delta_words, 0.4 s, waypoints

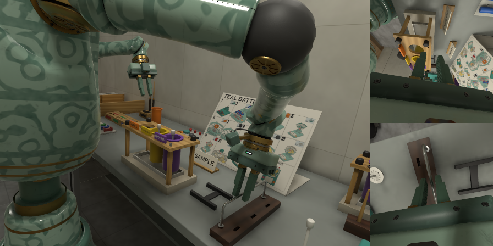R 165 313 510, -20 96 -18, -68 0 74, 18. L -148 140 941, 27 86 -43, 85 0 53, 23. Base. Camera 395, 2 26 96, 100 -7 0

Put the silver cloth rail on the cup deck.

R right 0 tipaway 0 close 18 L right 0 B500500500
